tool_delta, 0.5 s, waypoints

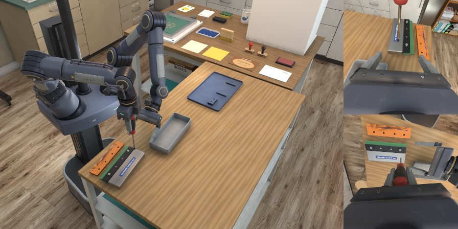R -157 798 838, 1 100 0, 30 -1 95, 29. L -134 932 905, -37 57 -74, -90 0 45, 104. Camera 996, 0 66 75, 100 -1 0

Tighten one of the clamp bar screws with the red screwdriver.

R501500500500500479471 L500501504500500500500
